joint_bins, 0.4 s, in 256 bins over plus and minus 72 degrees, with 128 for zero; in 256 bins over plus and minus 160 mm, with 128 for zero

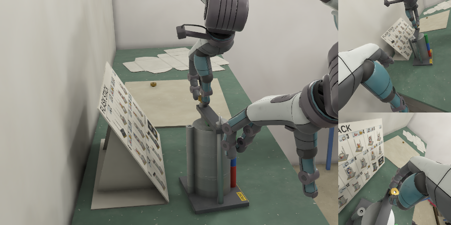R joints 146 4 -113 98 109 -104 164, 617 85 247, -1 0 -100, 16 -99 0, 16, tips 21 40 153, 34 76 154, 9 77 155. L joints 84 99 -54 107 134 -61 -46, 552 501 262, 3 -23 -97, -66 73 -19, 119, tips 22 14 152, 30 -130 154, 6 -130 154. Torso joints 450. Base. Camera 735 1163 620, -3 -93 -36, -100 4 -4

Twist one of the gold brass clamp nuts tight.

128 128 128 129 127 128 127 37 127 115 131 129 133 129 128 136 131 128 128 128 128 128 128 128 255 128 128 128 128 128 128 128 128 128 128 128 128 128
